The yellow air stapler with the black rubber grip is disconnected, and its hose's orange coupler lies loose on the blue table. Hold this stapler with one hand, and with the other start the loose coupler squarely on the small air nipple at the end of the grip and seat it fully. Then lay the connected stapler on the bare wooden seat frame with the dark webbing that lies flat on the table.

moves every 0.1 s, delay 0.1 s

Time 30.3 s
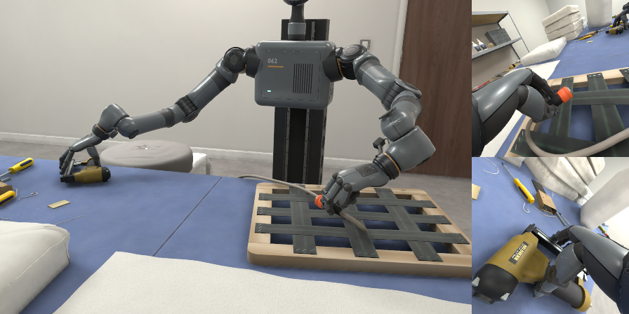C517 R368615580489599497404488473096t517487622i529609622m506606624r482607621e451577660 L559598466466592517588526539011t517468623i525437625m506443624r486457556e624548547

R500505500t500509502i500490503m500494501
Rt500506502i500491503m500495501
Rt500504501i500492503r500497501
Rt500504501i500493503m500496501r500497501
Ri500494502
Rt500504501i500494502r500499500
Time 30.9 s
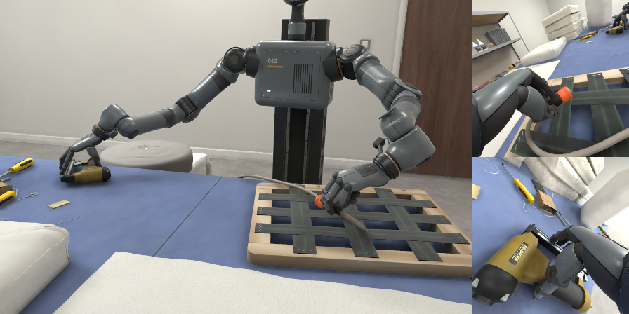C517 R368615580489599497404488473096t517485621i529608622m506605625r482606621e451577660 L559598466466592517588526539011t517468623i525437625m506443624r486457556e624548547

Rt501512503i500490503m500495500r500498501
R500503501t501526505i499483505m500491501r500496501
R500502500t501538504i499477506m500487501r500495501
Ri499477506r500496501
Ri499478505r500496501
Rt502537504i499478505r500495501
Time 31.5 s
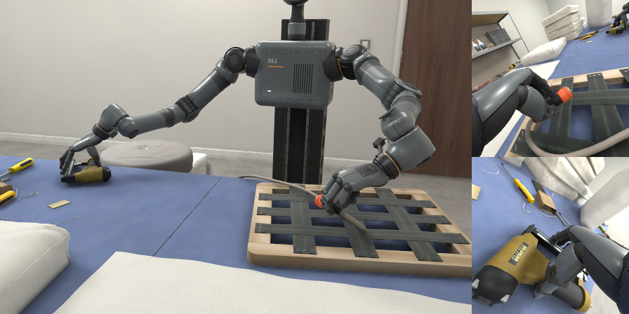C517 R368615580489599497404489473096t516487621i529607623m506604625r482605621e451577660 L559598466466592517588526539011t517468623i525437625m506443624r486457556e624548547

hold
Ri499477506m500486501r500494501
hold
R501500500
R503494500
R505486498i499476506r500493502
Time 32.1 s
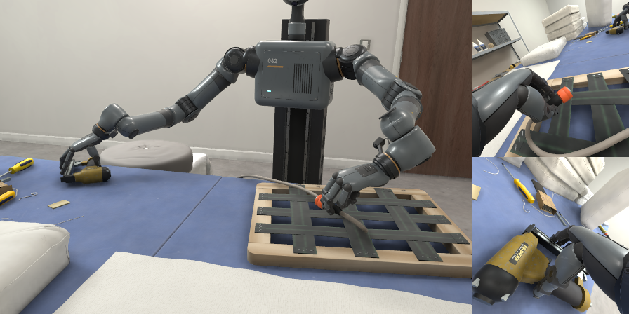C517 R368615580489599497404489473096t517487622i529608623m506605625r482606621e451577661 L559598466466592517588526539011t517468623i525437625m506443624r486457556e624548547

R507474496
R510463496
R515454495500498500500
R522457494500494499500
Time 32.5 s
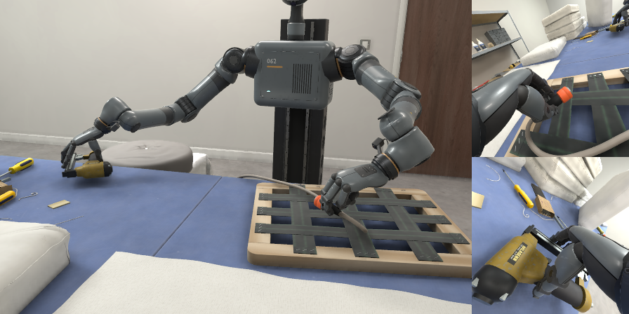C517 R372605579489599497404488473096t517487622i529608623m506605625r482605621e450576662 L558598465466592517588526539011t517468623i525437625m506443624r486457556e624548547

R529466491500489499500i499477506r499494501e497495510
R537478489500483500500e500497515
R544487488500477500500e503500518
R548493487500473499500e504501518
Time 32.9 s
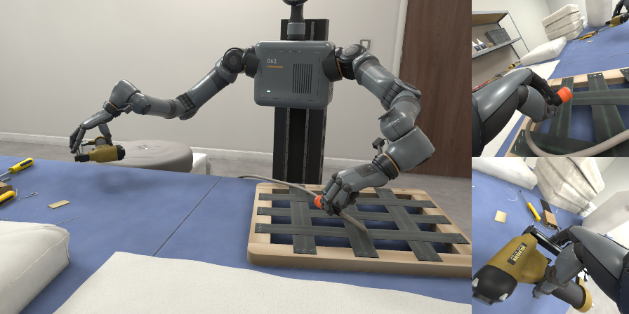C517 R385593575489599495412488454096t517487621i529608623m506605625r482605621e451575668 L558598465466592517588526539011t517468623i525437625m506443624r486457556e624548547

R550495486500472499500t502536504i499477506r500493502e503500516
R550495486500472499500e502498514
R550496486500472499500e500496511
R550496485500471499500t501536504i499478506r499494501e498495508
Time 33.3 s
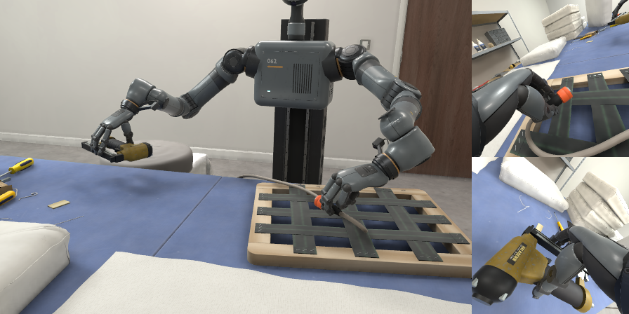C517 R407593568492599492439488422096t517487621i529607623m506604625r482605621e452575674 L558598465466592517588526539011t517468623i525437625m506443624r486457556e624548547

R550496485500471499500i499478505r499494501e496495504 Li498523491m500516491
R550495485500472499500i499477506r499494501e495494500
R551496485500472499500i499477506r499494501e494494497
R551496485500471499500i499478506r499494501e492493493
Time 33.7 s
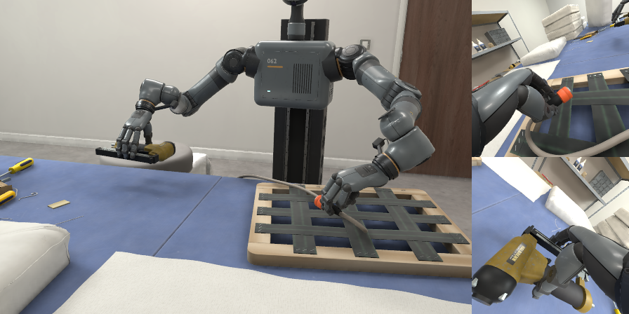C517 R428593561496599489477489403096t518486621i529607623m506604625r482605621e450572675 L559598465466592517588526539011t517468623i525437625m506443624r486457556e624547547

R550496485500472499500i499478505r499494501
R550495485500472499500i499478505r499493502
R549495485500472499500t500536503i499478505r499493502
R550495485500472499500i499478505r499493502
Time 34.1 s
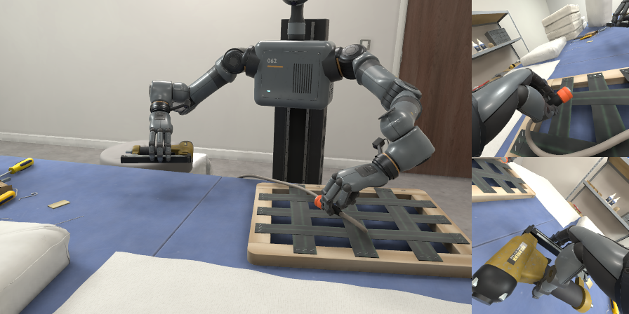C517 R450593555501599489520489403096t518487621i529607623m506605625r482605621e447570668 L559598465466592517588526539011t517468623i525437625m506443624r486457556e624548547

R550496485500472499500i499478505r499493502
R550496485500472499500i499477506r499493502
R550496485500472499500i499476506m500485501r499493502
R551495484500471500500t499534503i499476506r499493502
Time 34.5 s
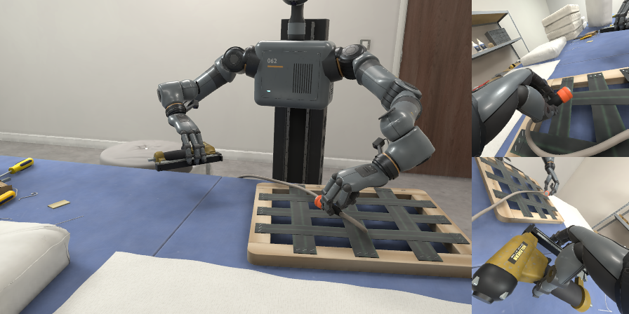C517 R472593548506599490559488420096t518488622i529608623m506606625r482606621e445570654 L559599465466592517588526539011t517468623i525437625m506443624r486457556e624548547

R550496485500472500500i499476506r499493502
R550496485500472500500i499476506r499493502
R550496485500472500500i499476506r499493502
R550495485500472500500i499476506r499493502
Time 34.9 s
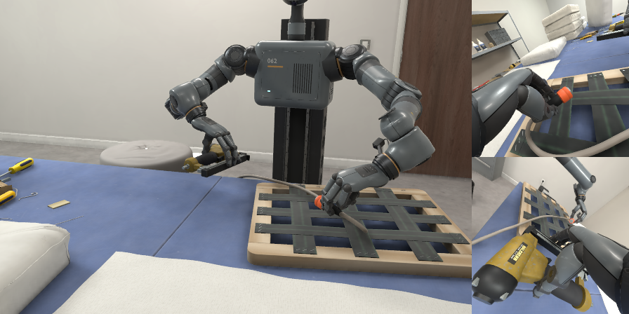C517 R494593541510599493587488452096t517488622i529608623m506605625r482606621e449569634 L559599465466592517588526539011t517468623i525437625m506443624r486457556e624548547

R550496486500473500500i499476506r499493502 L501500501499502500500
R550496486500473500500i499476506r499493502 L502500502497503499500
R549496486500473501500i499476506r499492502 L502500502496504499500
R549496486500472501500i499476506r499492502 L502500503495506498500
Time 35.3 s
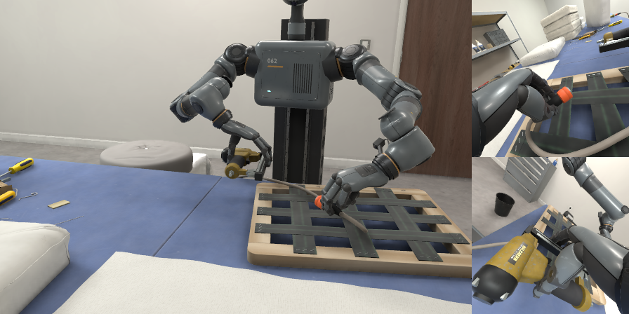C517 R516592534512599498599488493096t517488622i529608623m506605625r482606622e460566612 L559599466467593515590526536011t517468623i525437625m506443624r486457556e625548548

R549496485500473501500t500533504i499476506r499493502 L502499504494507498500
R547498483500475500500i499476506r499493502 L502499503494506498500
R542502479500479500500i499476506r499493501 L503500503495505498500
R533506477499486501500t501535504i500478505m500486501r499494501e544471468 L502500503496505498500
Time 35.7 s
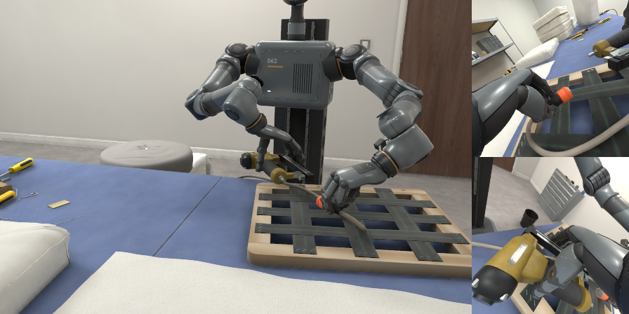C517 R537593527512599504594487533096t516486621i529607623m506604625r482605622e480557592 L560599467471595511593526527011t517468623i525437625m506443624r486457556e626548548

R520510475t502535504i500478505r499494501e536473477 L501500502496504498500
R509508480i500479505r499494501e526482486
R502502491i500479505r499494501e511493495 L501499501
Ri500479505r499494501e500498499 L501499501499501500500
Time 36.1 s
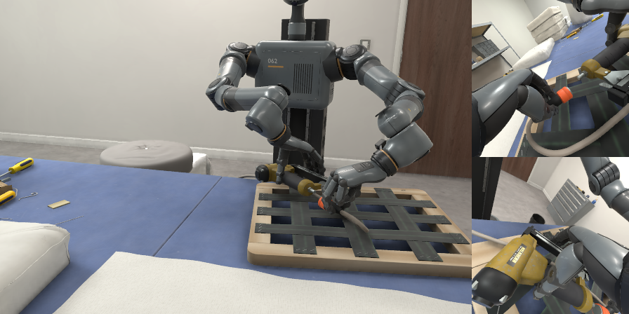C517 R546598518512599505590487541096t516486621i529606623m506604625r482605621e492549585 L560599467473596509594525522011t517468623i525437625m506443624r486457556e627548548

Ri500479505r499494501 L500499501
R499496500499500501500i500479505r499494501
Ri500479505r499494502 L498497502
R500497500t502535504i500479505r499493502 L495493506499502500500
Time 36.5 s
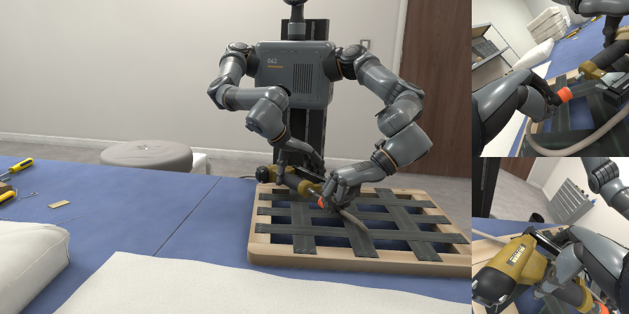C517 R545598518512599504591488541096t516486621i529606623m506604625r482605621e492549585 L560599468473596508594525522011t517468623i525437625m506443624r486457556e627548548

Ri500479505r499493502 L493492509
Ri500479505r499494501 L493494512e511497502
Ri500479505r499494501 L495497510
Ri500479505r499494501 L498498505
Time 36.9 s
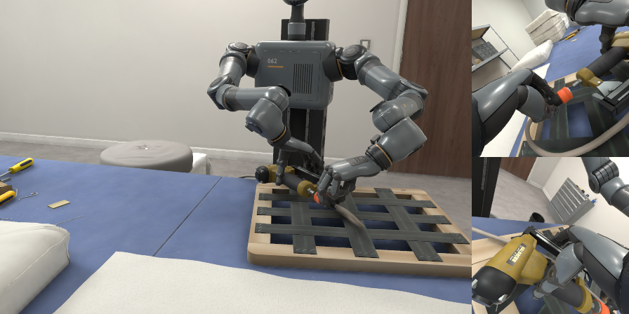C517 R545598518512599504591488541096t517486621i529606623m506604625r482604622e492549585 L557596472473596508595525521011t517468623i525438625m506443624r486457556e631547549

Ri500479505r499494501 L499499502
Ri500479505r499494501
Ri500479505r499494501
Ri500479505r499494501 L500499501500500500500
Ri500479505r499493502 L498498501501499500500
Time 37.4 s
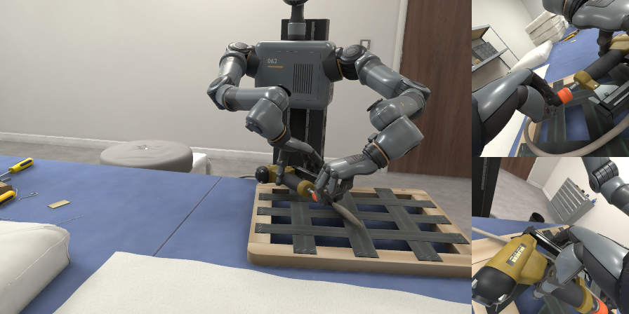C517 R545598518512599504591488541096t517486621i529606623m506604625r482604621e492549585 L557596472473596508595525521011t516468623i525438625m506443624r486457556e632547549

Ri500480505r499493502 L497498501500499500500
Ri500480505r499493502
Ri500480505r498494501
Ri500480505r498494501
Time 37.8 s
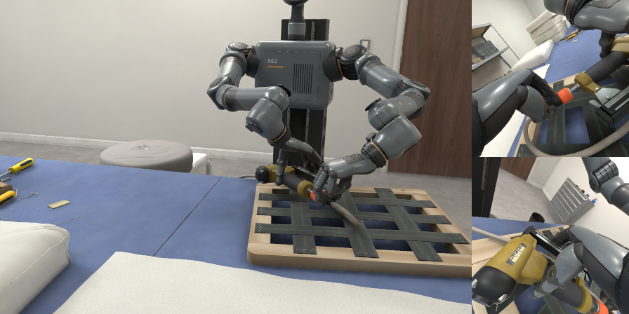C517 R545598518512599504591488540096t517486621i529607623m506604625r482604621e492549585 L556596472473596509594525523011t516468624i525438625m506443624r486457556e632547549

Ri500480505r498494501
Ri500480505r498494501 L500499502500500500500
Ri500480505r498493502 L498499505
Ri500480505r498493502 L497499507t501469487
Ri500480505r498493502 L498499508
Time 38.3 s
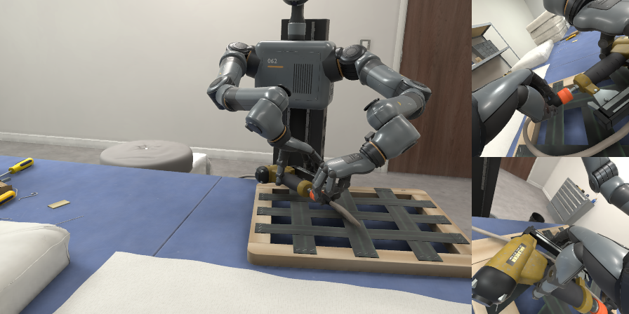C517 R545598518512599504591488540096t517486621i529607623m506604625r482604622e492549585 L555596474473596509594524523011t516468623i525438625m506443624r486457556e633547550

Ri500480505r498494501 L498499506
Ri500480505r498494501 L499499503
Ri500480505r498494501
Ri500480505r498494501
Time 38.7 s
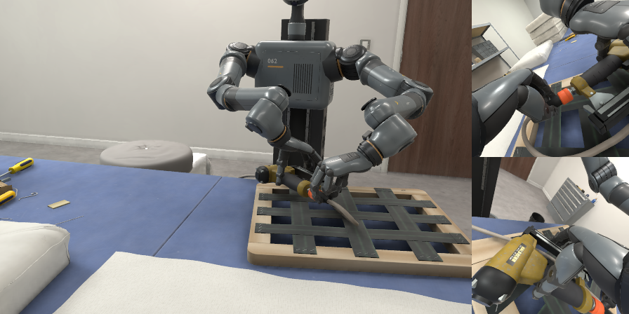C517 R545598518512599504591488540096t517486621i529607623m506604625r482604621e492549585 L554596475473596509594524523011t516468623i525439625m506443624r486457556e634547551

Ri500480505r498493502 Lt503468487m500516490
Ri500480505r498493502
Ri500480505r498493502
Ri500480505r498494501
Ri500480505r498494501 L500498501
Ri501480505r498494501
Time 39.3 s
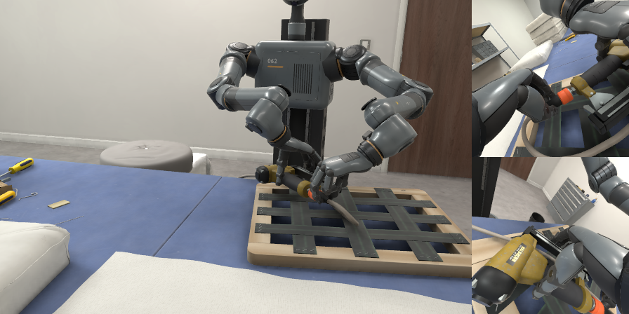C517 R545598518512599504591488540096t517486621i529607623m506604625r482604621e492549585 L554596475473596509594524523011t516468624i525438625m506443624r486457556e634547551

Ri501480505r498494502
Ri501480505r498493502
Ri501480505r498493502
Ri501480505r498494501 L501500502500498501500
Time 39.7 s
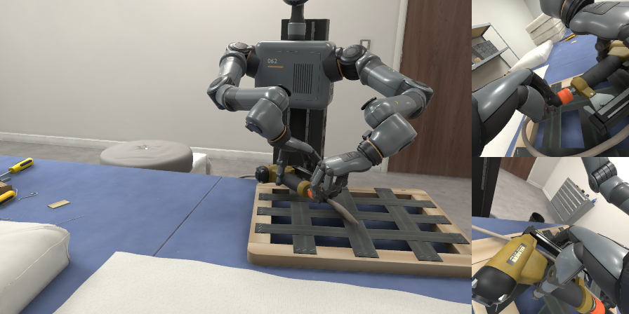C517 R545598518512599504591488540096t517486621i529607623m506604625r482604622e492549585 L554595475473596509594524523011t516468624i525438625m506443624r486457556e634547551

Ri501480505r498494501 L500501502501497502500
Ri501480505r498494501 L500501503501498501500
Ri501480505r498494501
Ri501480505r498494501 L500499502
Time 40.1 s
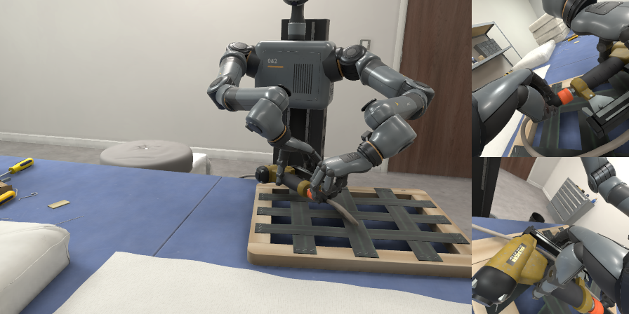C517 R545598518512599504591488540096t517486621i529607623m506604625r482604622e492549585 L554596476471595510593525527011t516468624i525439625m506443624r486457556e636547551

Ri501480505r498493502 L500499503
Ri501480505r498493502 L500500504t504468487
Ri501480505r498493502 L499500504
Ri501480505r498494501 L497499506500501500500
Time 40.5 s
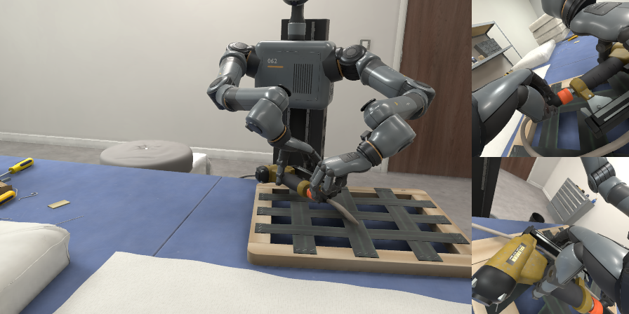C517 R545598518512599504591488541096t518486621i529607623m506604625r482604622e492549586 L554596477471595509593525527011t516469624i525438625m506443624r486457556e636548552

Rt499535504i501480505r498494501 L496500509
Ri501480505r498495501 L495500511
Rt496535504i501480505r498494501 L495500513
Rt498539503i498477505m500488500r500496501 L494501514
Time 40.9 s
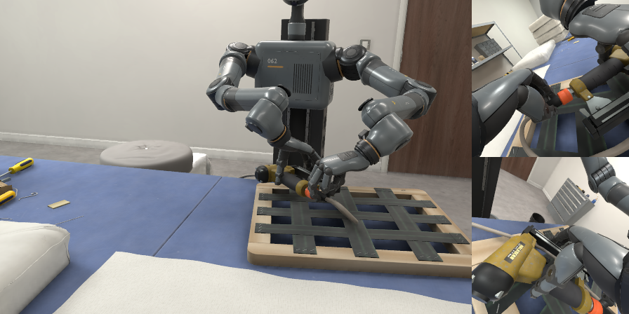C517 R545598518511599504591488541096t522486621i529607623m506604626r482604622e491550586 L553596479471595508593525527011t515468623i525438625m506443624r486457556e638547553

L493502515t506465484i499518493m500515492
hold
L495503512
hold
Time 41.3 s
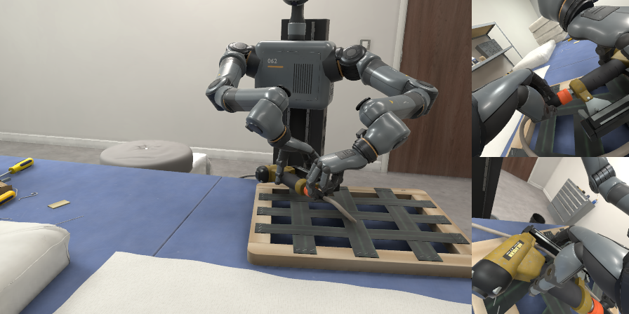C517 R545598519512599504590488541096t525488622i529608623m506605625r482604622e490550586 L553596480471595508593526528012t515467623i525438625m506442625r486457556e639547553

hold
L498502504
L501501498
L503500493
L504500491
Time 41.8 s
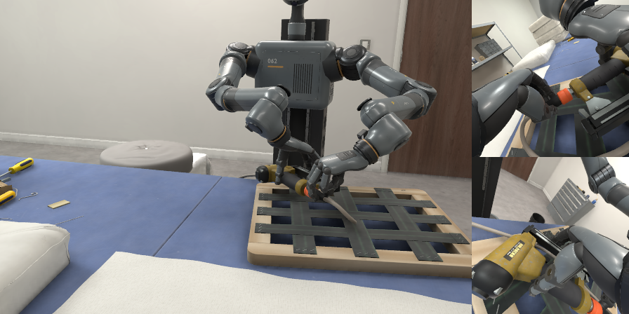C517 R545598518512599504590488541096t522487622i529608623m506605625r482605621e491550586 L553596478471595510593525527011t516468623i525437625m506442625r486457556e636548552

Rt499538503i498477506 L503499493
hold
Rt504538503r500495501
Lt503466484
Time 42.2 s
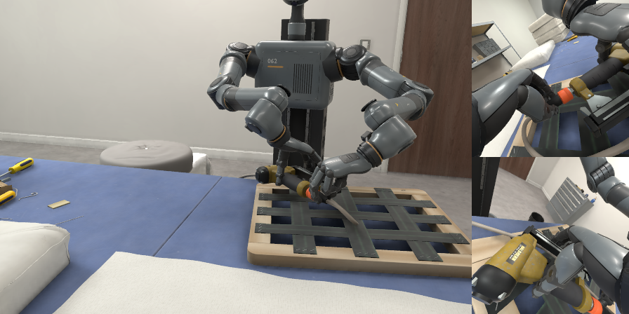C517 R545598517512599504591488540096t518487622i529607623m506605625r482605621e492549585 L554596476471595511593525526011t517468623i525438625m506443625r486457556e635548551

R502497502500500502500t506538503r500495501 L501499497
R507501498501503502500 L502504493501504500500
R512505494503507502500 L502510488502507500500
R513509492503509502500t506538503m499488500r499495501 L501515487502508501500
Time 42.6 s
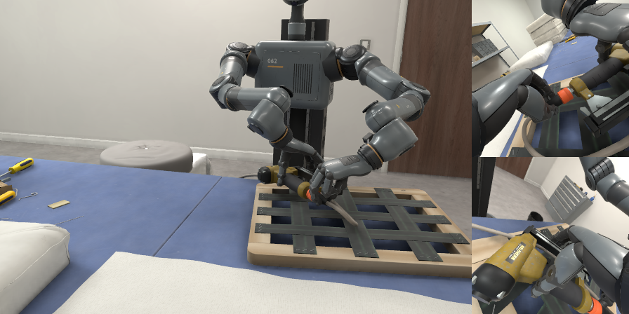C517 R548599516511599506593487535096t520487622i529607623m506605625r482605621e496548584 L554598474471595515594525521011t517468623i525438625m506442625r486457556e628549549

R512510493502508502500 L501517490502508501500
R508509496t507539503m499488500r499495501 L500514495
R503508499500502501500m499488500r499495501 L501511499500501499500t502466484
R501506501m499488500r499495501e504495498 L502509500
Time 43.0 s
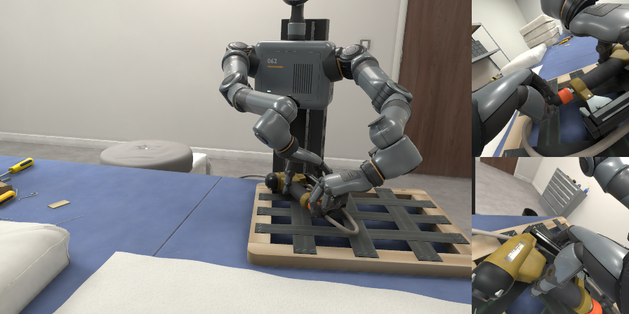C517 R551605513512599508595487528096t523487622i529608623m506604625r482604621e503546583 L554605472472594519595526515011t516467623i525437625m506442625r486457556e616549546

R500505500m499488501r499495501e503494497 L501507499
R499502499m499488501r499496501e502497498 L501504498
Rm499488501r499496501e499502499
Rm499488500r499496501
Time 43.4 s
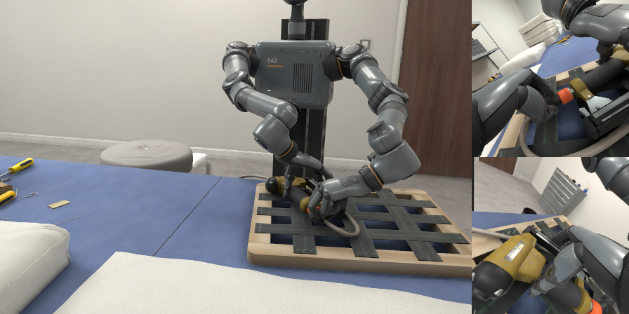C517 R551607513512599508595486528096t523487622i529608623m506604625r482604621e504545583 L554607472472594520596525515011t516467623i525437625m506442625r486457556e614549546

Rm499488500r499496501
R500500501t503529505i498483505m499491501r499497501 Lt501474490i499515495m500512494
R499501500t501510502i499495502m500497500r500499500 Lt500491497i500505498m500504498
R499500500t500499500i500501500m500501500r500501500 Lt500501500i500499500m500499500
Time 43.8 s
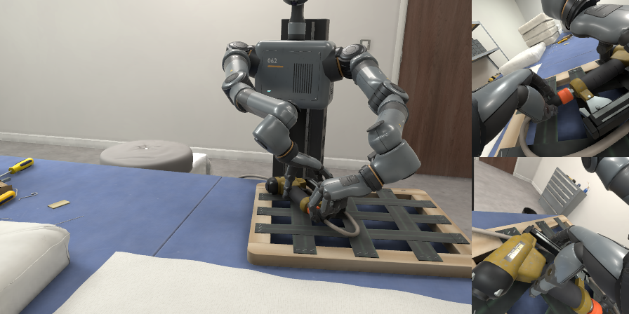C517 R551607513512599507595487528096t523486621i529607623m506604625r482604621e504545583 L554607472472594519596525515012t516467623i525437625m506441625r486457556e614549546

Ri500502499m500502500r500502500e499496498 L502499499t500501500i500499500m500499500
Rt501499500i500502499m500502500r500502500 L501498499t500502500i500499500m500499500
R499499500t501500500i500503499m500502500r500502499 L501498499t500502500i500498500m500499500
R499496500t500497498i501507496m500505497r499505497e495495497 L500496499t500505500i500496500m500494499r500501502
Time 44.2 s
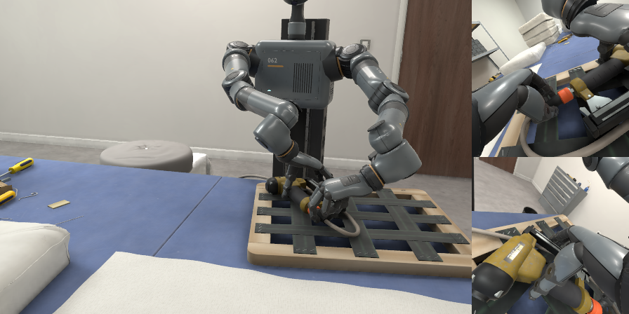C517 R551607514511599507595488527096t523483621i529609622m506607625r482606621e504544583 L554607472472594519596525515017t516470623i525434625m506439625r486457556e614548546

R499487499t497490494i501507494m500511493r499509495e490491497 L500488500t500510500i501490499m500486498r500501505
R500477501t495487493i502514490m500514491r499512493e482492497 L501477501t500514500i501486499m500482498r500501505
R498468504t495488493i501512491m500512492r499514491 L504467502t500514500i501488500m500485500r500501505
R495462508t497493496i501507495r499509494 L508460503r500501505e524487501
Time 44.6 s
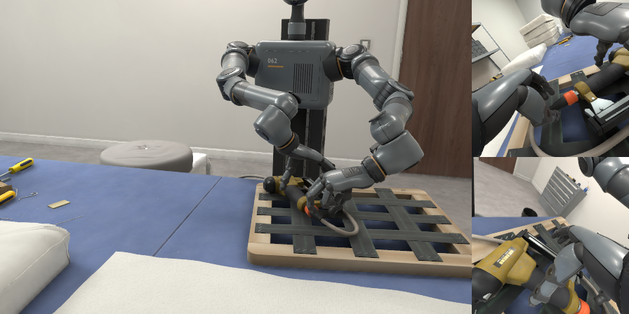C517 R551598514510599507595488527096t519473615i531622613m506620616r481619614e496541582 L555598472472594519596525515045t516483623i526421625m506422624r487458562e620547546

R489463516501500499500t498497498i500500499m500503498 L518462505i500498500r500501504e528486502
R484467522i500498501e457503511 L526467506r500501503e529488506
R484475522 L526475506r500501502e525491507
R488482518 L520482505
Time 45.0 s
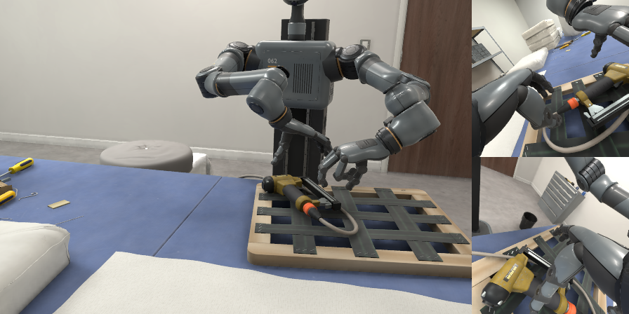C517 R545583522511599507595488527096t517470613i531622612m506623614r480623611e478541587 L565583474472594518596525515052t516488623i527419625m506419624r487460566e632541548

R494491510 L511491503
R498498502
hold
hold
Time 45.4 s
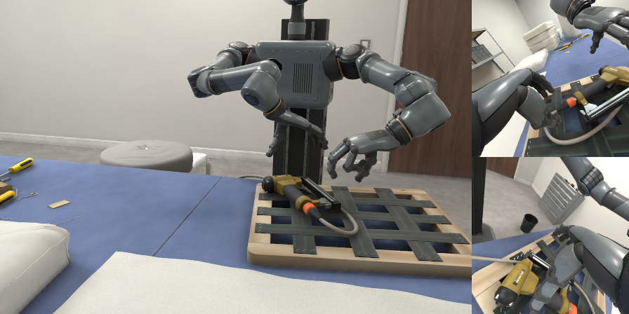C517 R543581524511599508595488527096t517470613i531622612m506623614r480623611e475541588 L567581475472594519596525515052t516488623i527419625m506419624r487460567e635540549

L500499500
R500499501
hold
hold
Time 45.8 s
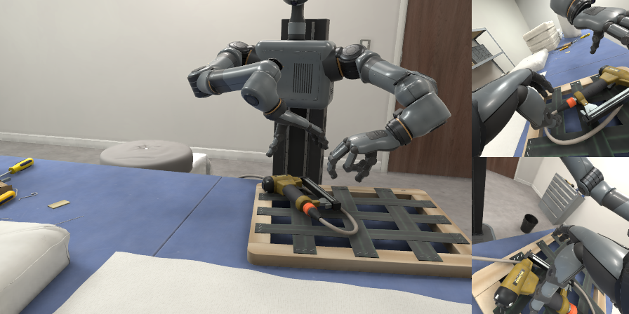C517 R543581525511599508595488527096t517470613i531622612m506623614r480623611e475541588 L567581475472594519596525515052t516488623i527419625m506419624r487460567e635540549

hold
hold
hold
hold
